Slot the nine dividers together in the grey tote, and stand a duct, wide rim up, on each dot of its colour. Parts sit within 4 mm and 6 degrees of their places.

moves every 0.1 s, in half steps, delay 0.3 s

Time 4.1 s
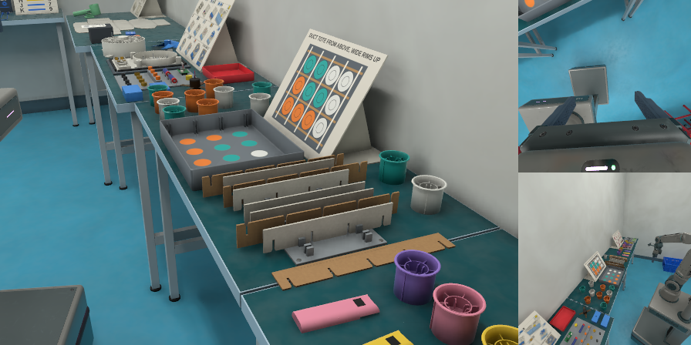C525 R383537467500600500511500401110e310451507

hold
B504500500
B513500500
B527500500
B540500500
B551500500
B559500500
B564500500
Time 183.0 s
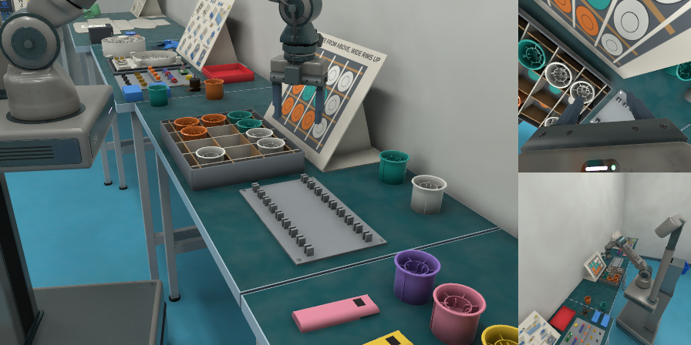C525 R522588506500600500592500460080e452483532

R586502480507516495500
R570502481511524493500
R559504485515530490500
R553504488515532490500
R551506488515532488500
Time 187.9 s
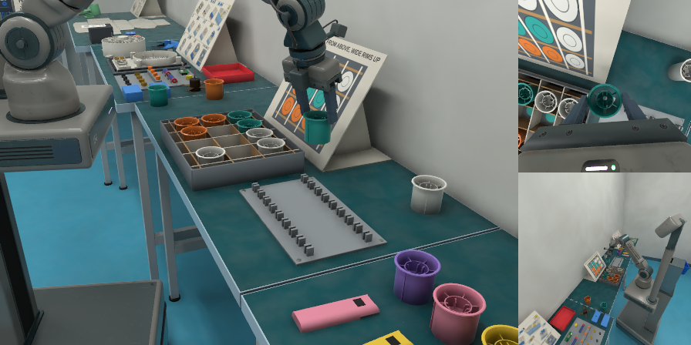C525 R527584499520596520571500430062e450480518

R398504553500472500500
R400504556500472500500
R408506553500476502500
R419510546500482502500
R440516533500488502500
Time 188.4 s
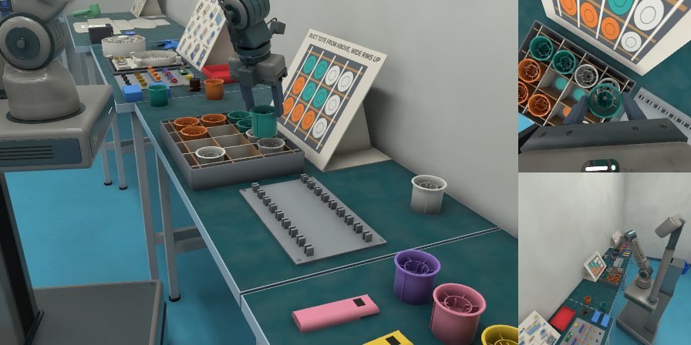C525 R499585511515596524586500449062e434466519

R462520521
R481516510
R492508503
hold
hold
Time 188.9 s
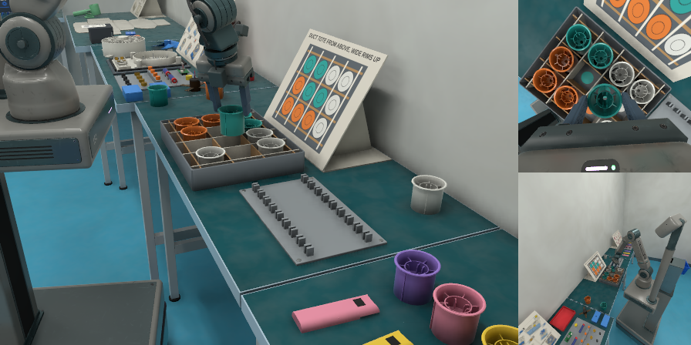C525 R483588521511596526592500460062e426461520

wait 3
R500506500
R500514500
R500526500e521512504
R500534500
R500542500
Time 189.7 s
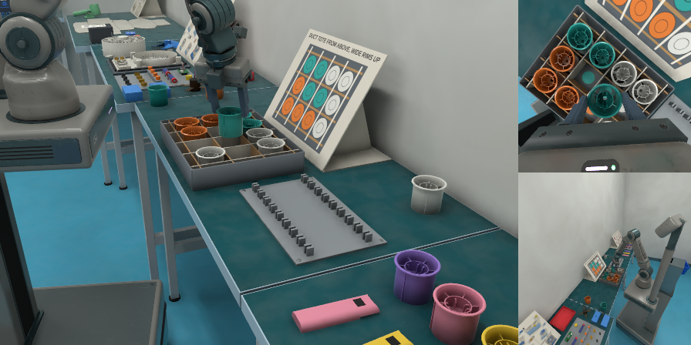C525 R483589521511596526592500460062e426461519

R502544500
R500542500
R500536500
R500526500
R500516500
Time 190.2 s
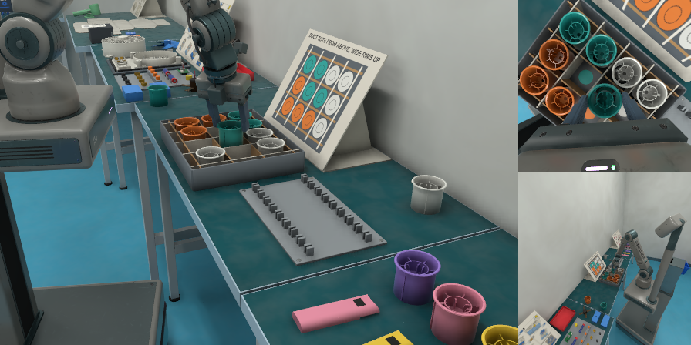C525 R483598521510596526592501460062e433466519

R500506500
hold
hold
R500502500500500500514
hold
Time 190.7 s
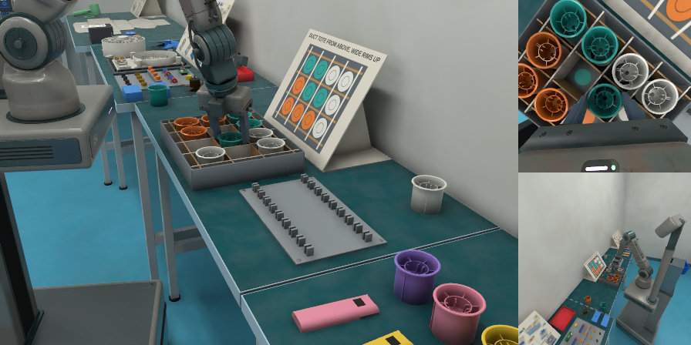C525 R483604521511596526592501460062e438469516

hold
hold
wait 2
R500478500
R495456507500500500504
R478450535498500500500
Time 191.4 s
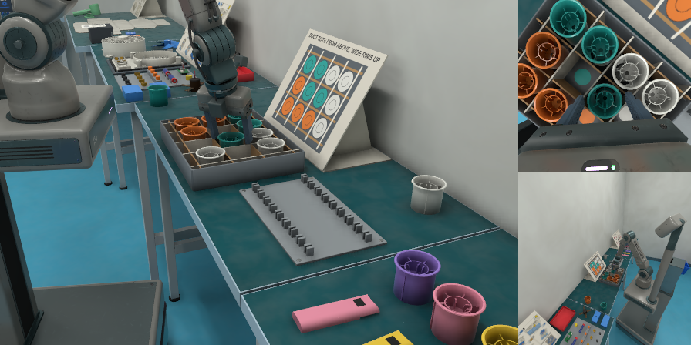C525 R483604521511596526592500460076e438469516

R461460565
R452476586496500502500
R445488591494500503500
R443496594492500503500
R445500593492500503500e461490559
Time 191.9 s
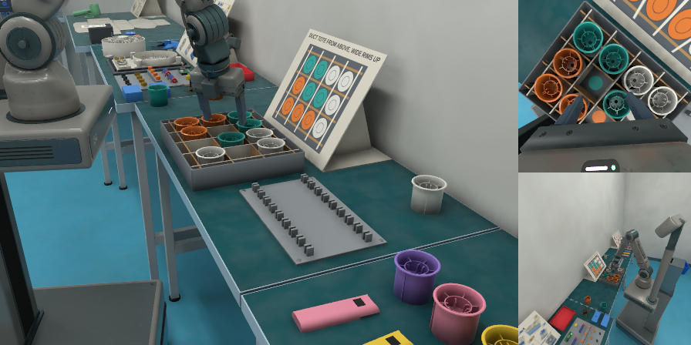C525 R478595530510596525592500460080e429463521

R445500595492500503500
R443500595493500505500
R445498593495500505500
R445500593494500503500
R443500594492498503500
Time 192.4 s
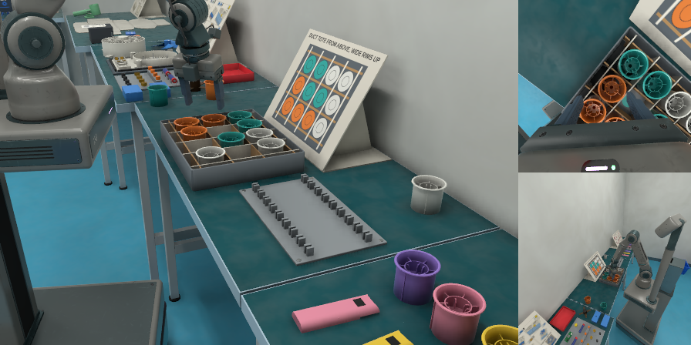C525 R463594554508598518592500460080e418459535

R443500594492498503500
R445500593493500505500
R443500594493500505500e451514560
R443500595494500503500e449516561
R443500595494500503500
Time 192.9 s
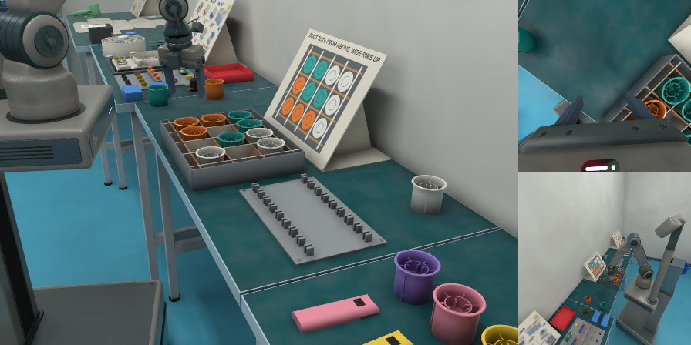C525 R449594579505599511592500461080e407460550

R445500593494500503500
R445500593493500505500
R443500594493500505500
R445500591494500503500
R449502581
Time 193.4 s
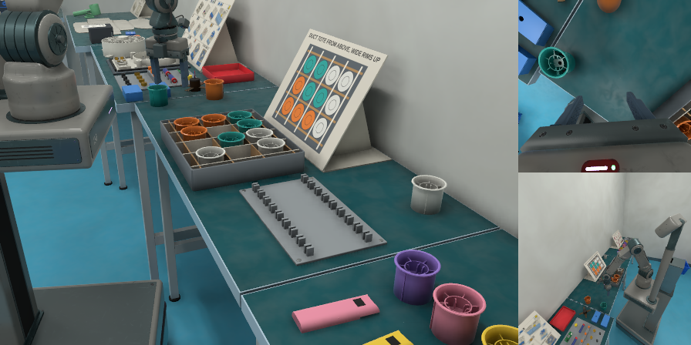C525 R434594603502600505592500460080e394464565

R456504568498500502500
R470510550e479522529
R482512534
R492508515
hold
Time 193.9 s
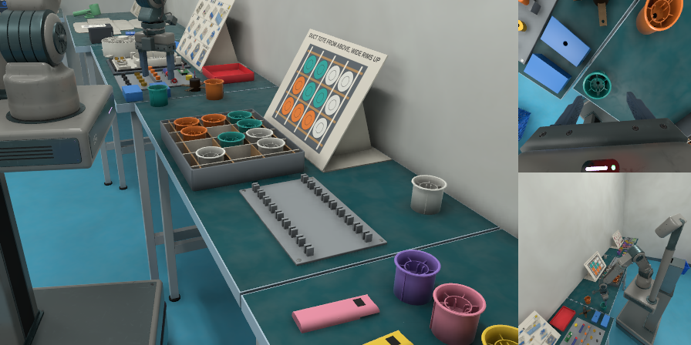C525 R422595624500600500592500460080e386470576

hold
hold
hold
hold
hold
R500512500
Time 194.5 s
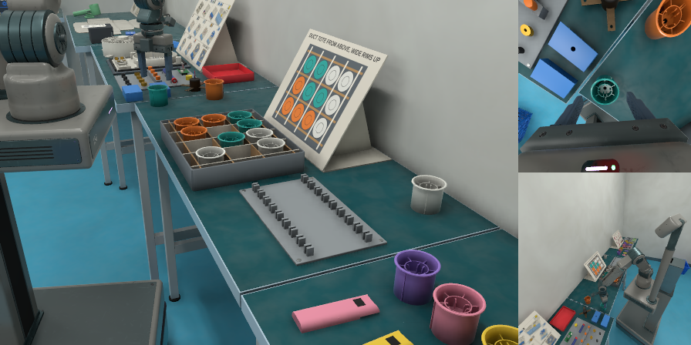C525 R420596627499600500592501460080e384473579

R500524500
R502534500
R502536500
R500532500
R500520500
R500508500
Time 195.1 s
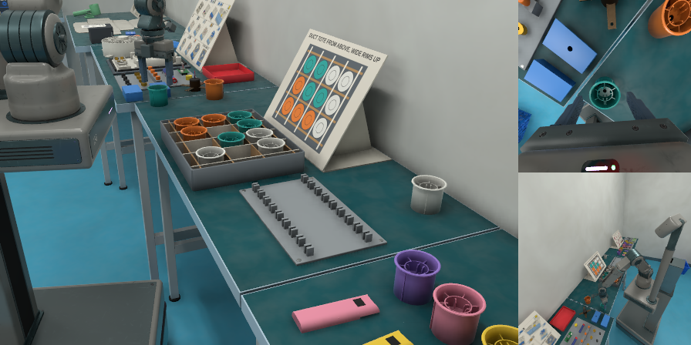C525 R420601627499600500592501460080e385475582

hold
R500500500
R500500500500500500470
hold
hold
hold
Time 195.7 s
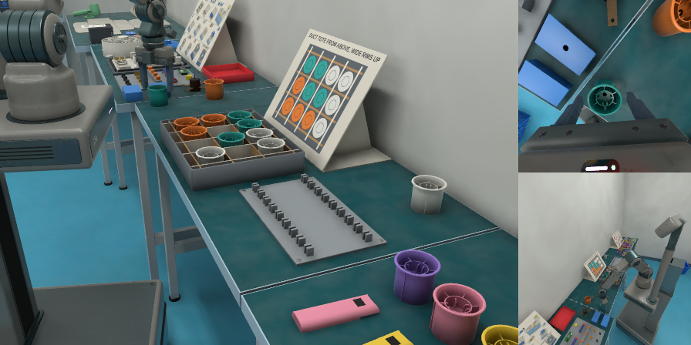C525 R420605627499600500592501460080e386477584

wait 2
R500482500
R502460498
R503432494
R508416485
R525422457e495454440
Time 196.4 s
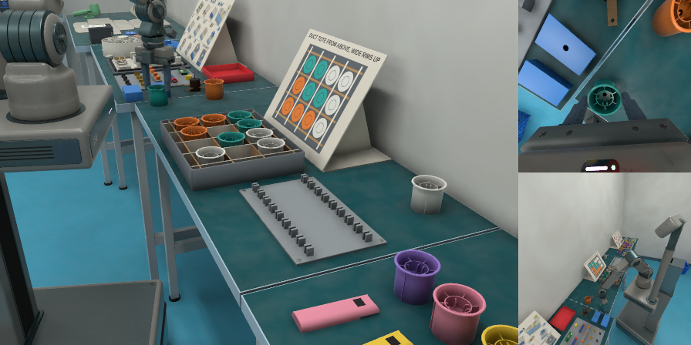C525 R420604627499600500592501460062e386477584

R544442428e507458441
R556470411
R561488406
R561500404
R561500404
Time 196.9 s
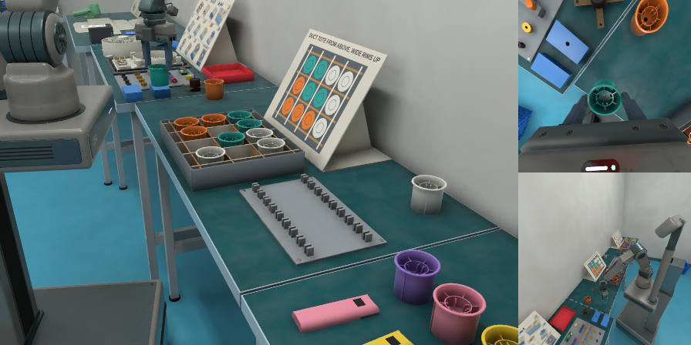C525 R425586619499600501592501460062e385466570

R561502402
R561502402
R561502402e529492470
R561500404500500498500e527494475
R561500404
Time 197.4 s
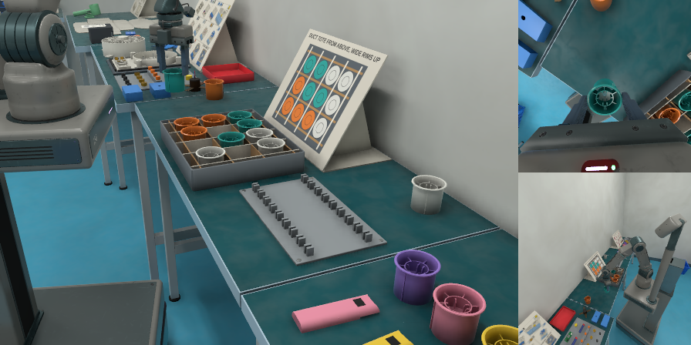C525 R441585594499600501592501460062e394461559

R561500402
R561502402
R561502404
R561502404
R559502404
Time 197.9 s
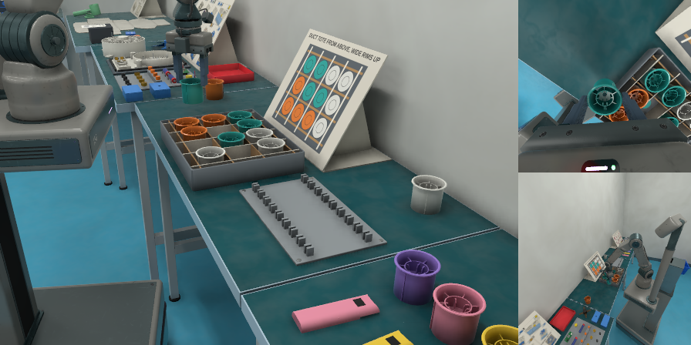C525 R456585569500600501592501460062e403459551

R552506413498500498500
R545510426e539514493
R532512450
R520516467
R510510485
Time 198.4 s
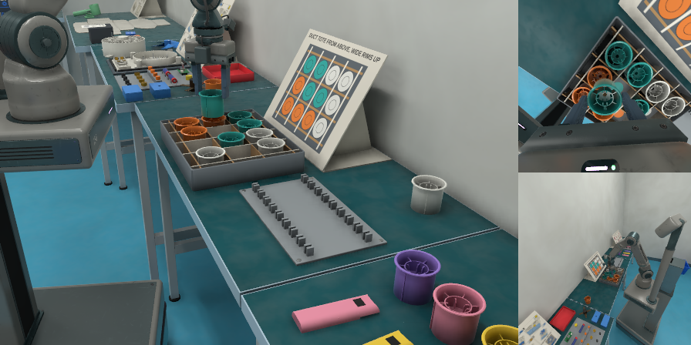C525 R471586544500600501592501460062e414460544

R503504496
hold
hold
hold
hold
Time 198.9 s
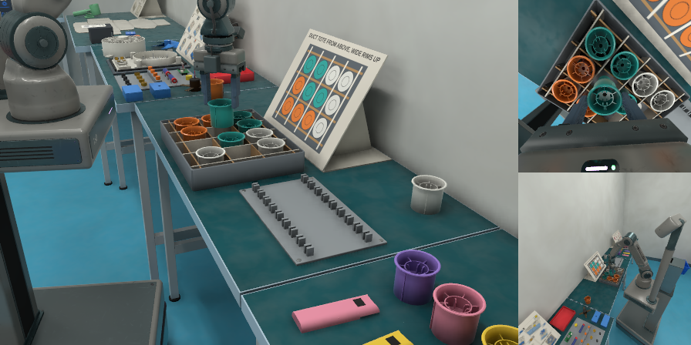C525 R476589536500600500592500460062e420463544

hold
R500506500
R500514498
R500524498
R500532500
R500542500
R500546500
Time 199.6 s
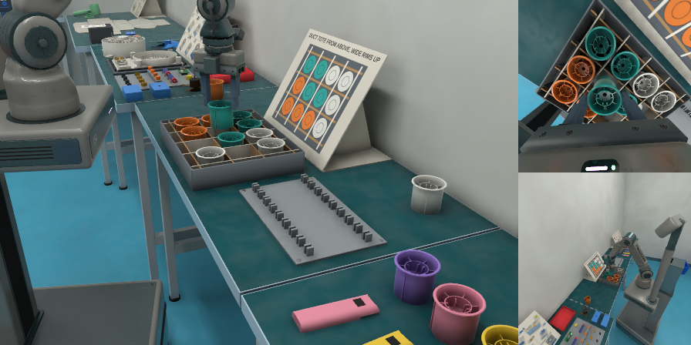C525 R476590536500600500592500460062e421463544

R500542500
R500534500
R498524500
R498516500
R500508500
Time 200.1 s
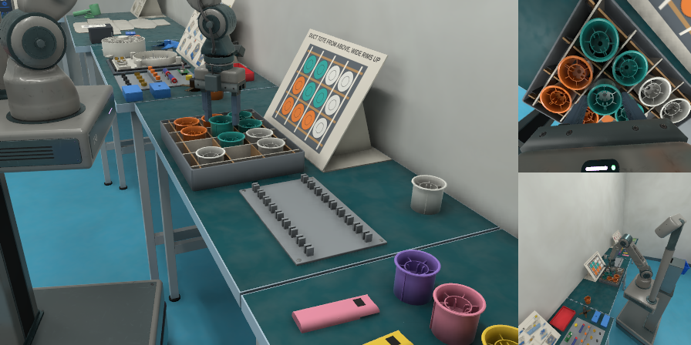C525 R476600536500600500592500460062e429468546

hold
R500502500500502500500
hold
hold
R500502500500500500514
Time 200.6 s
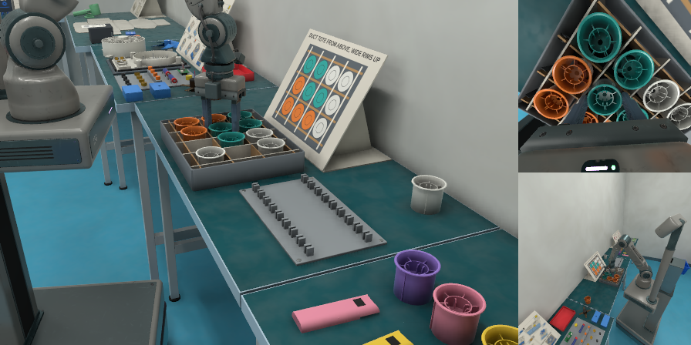C525 R476604536500600500592500460062e432470546

hold
hold
hold
hold
hold
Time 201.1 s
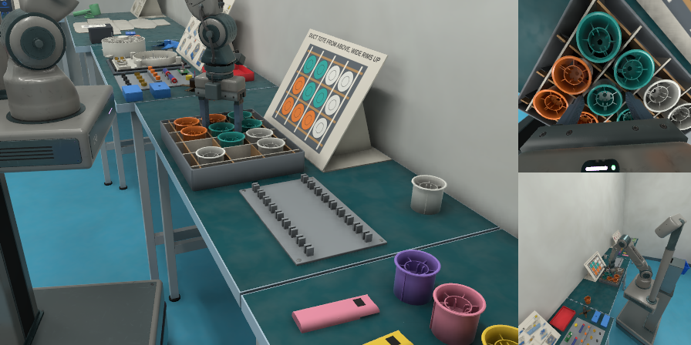C525 R476604536500600500592500460076e432470546

R500478500
R499458506500500500504
R494450535
R490458568e450484534
R487474594
R486488604
R486496604
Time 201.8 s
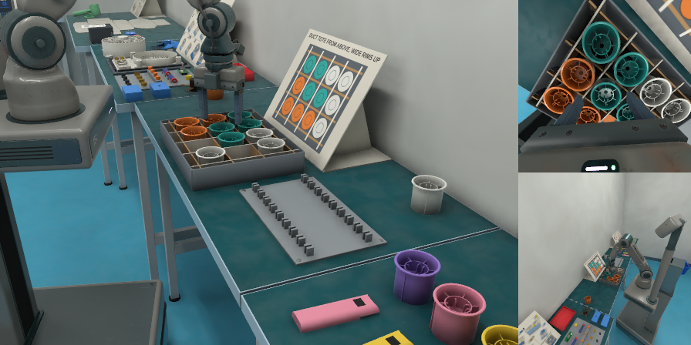C525 R475598539500600500591500460080e426467546

R484500605
R485500607
R485500607e476518551
R484500605e474520551
R484500605e477522547
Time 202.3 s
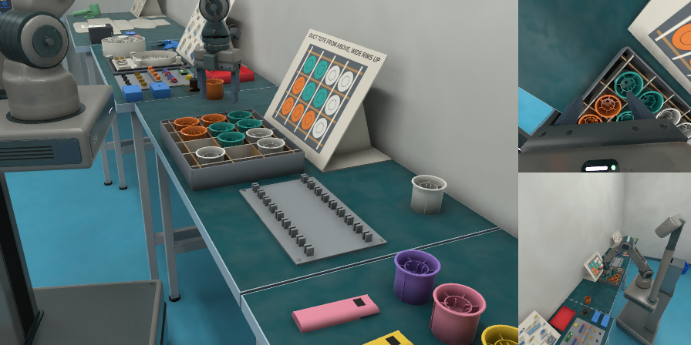C525 R472594565500600500591500460080e417467558

R486500604e479524545
R486500604e481526545
R485500607502498500500e481528545
R485500607e483530544
R484500605e483534544
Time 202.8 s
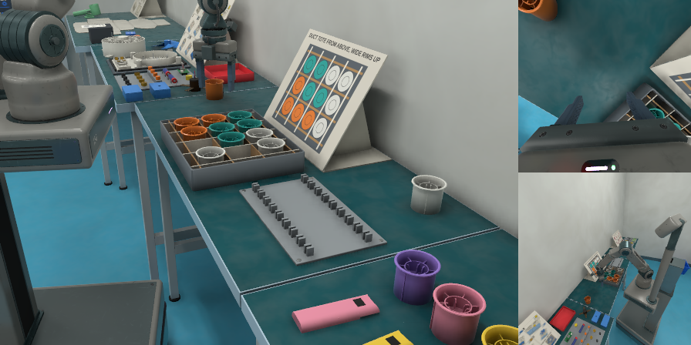C525 R469594592500600500591500460080e411472571

R484500605e485536544
R484500605e487540544
R486500602
R489502590
R489506576
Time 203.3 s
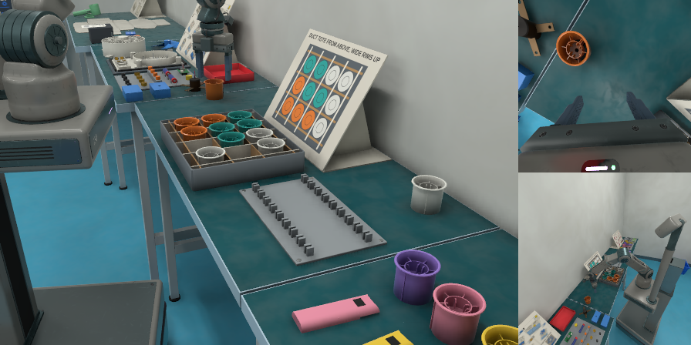C525 R465594620500600500592500460080e406481583

R492510553
R494510535
R498506516
hold
hold
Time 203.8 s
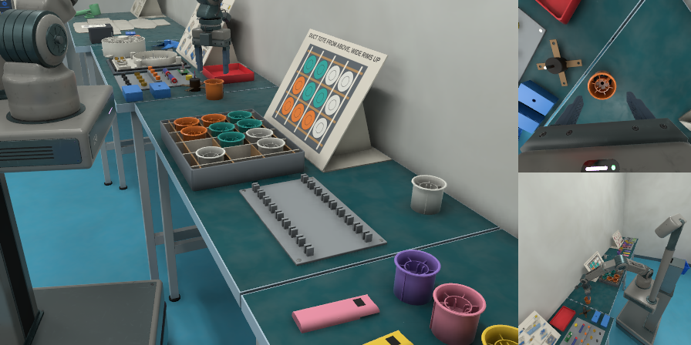C525 R462595642500600500592500460080e405491592

hold
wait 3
R502512500
R502526500
R502536498
R502536498
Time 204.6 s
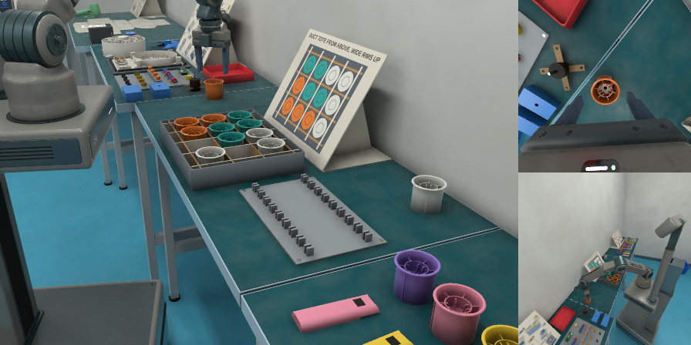C525 R462596644500600500592500460080e405492593

R500530500
R500522500
hold
hold
hold
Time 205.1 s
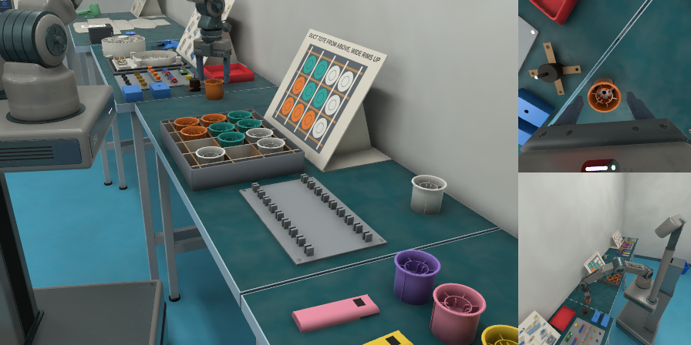C525 R462604644500600500592500460080e407496595

R500500500500500500470
hold
hold
hold
hold
